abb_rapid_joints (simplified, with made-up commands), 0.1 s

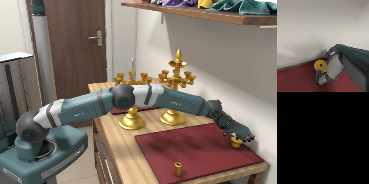R joints -39 65 41 27 44, 688 551 47, -4 50 -87, 100 10 1, 33, tips 16 14 109, 15 80 110, 7 44 69. Torso joints 472. Base. Camera 747 -414 619, -47 79 -39, 85 52 3
MoveAbsJ [-38.9,65.4,41.0,27.1,43.6], v10, fine, tool0;
g_MoveTo 33.1;
Set_thumb [15.8,14.0,109.2];
Set_index [15.2,80.4,110.1];
Set_middle [6.5,43.8,69.3];
Set_torso [472.5];
Set_base [0.0,0.0,0.0];

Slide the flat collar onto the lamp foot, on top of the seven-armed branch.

MoveAbsJ [-38.8,64.4,42.2,26.8,43.3], v60, fine, tool0;
g_MoveTo 33.4;
Set_index [15.0,80.3,110.1];
Set_middle [6.5,43.8,73.8];
Set_base [-0.1,0.0,0.0];
